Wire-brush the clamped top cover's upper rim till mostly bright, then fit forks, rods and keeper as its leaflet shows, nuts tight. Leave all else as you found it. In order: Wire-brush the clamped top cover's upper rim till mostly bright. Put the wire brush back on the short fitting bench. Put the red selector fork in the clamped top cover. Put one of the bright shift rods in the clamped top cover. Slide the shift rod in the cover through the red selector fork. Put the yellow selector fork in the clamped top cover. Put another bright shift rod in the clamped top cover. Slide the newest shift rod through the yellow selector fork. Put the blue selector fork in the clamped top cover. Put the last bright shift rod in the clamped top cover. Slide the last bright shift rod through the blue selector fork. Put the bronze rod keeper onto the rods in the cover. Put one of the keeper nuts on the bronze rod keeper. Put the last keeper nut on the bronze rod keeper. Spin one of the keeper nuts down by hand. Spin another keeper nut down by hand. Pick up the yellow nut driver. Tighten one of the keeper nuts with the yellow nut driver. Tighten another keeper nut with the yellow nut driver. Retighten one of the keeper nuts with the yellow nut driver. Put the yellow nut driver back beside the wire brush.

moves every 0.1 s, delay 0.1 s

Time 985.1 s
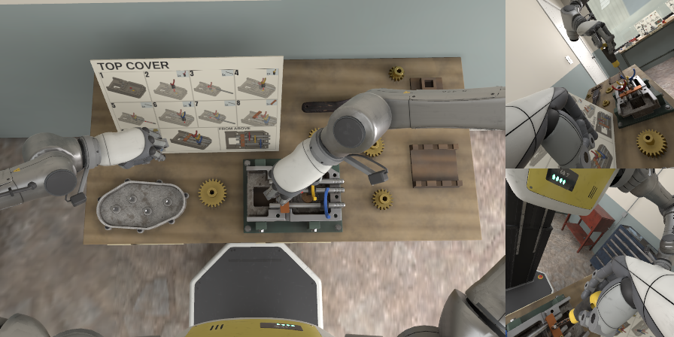C580 R519694275501600498413500451019t516532633i526563633m506571634r489547560e612604277 L446714295533594508411534468000t522452587i519449634m506453580r489457572e351629236

R501500498501512500500t500535484
R501500499501508500500t499535485
R501500499500504500500t499535485
Rt499534485
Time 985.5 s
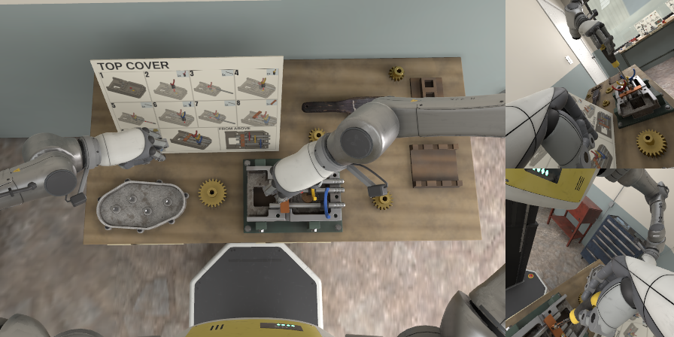C580 R519694275501600498406500465017t516533633i525562633m506571634r489547560e613601275 L446714295533594508411534469000t522452587i519449634m506453580r489457572e351629236

Rt499535485i498491497
R501499499500500500500t499531488i498492497m500480491
Rt499515496i499497499m500490497
Rt500500499i500500499m499500500
Rt500500499i500501500m499500500
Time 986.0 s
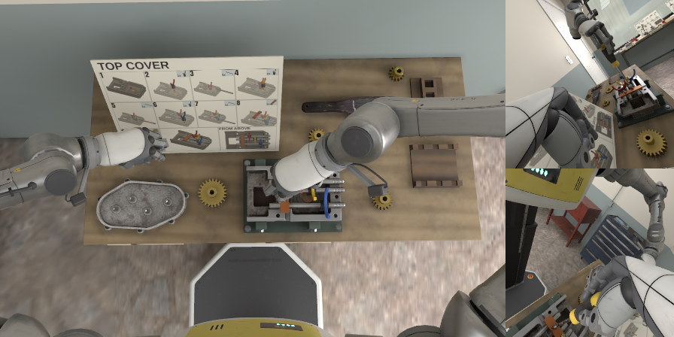C580 R519694275501600498406500465018t516532634i525562633m507571634r489547560e614601275 L446714295533594508411534468000t522452587i519449634m506453580r489457572e351629236

Rt500500499i500501500m500501500
Rt500500501i500501500
Rt500499500i500502500m500501500
Rt499494500i500508501m500505500r500499502
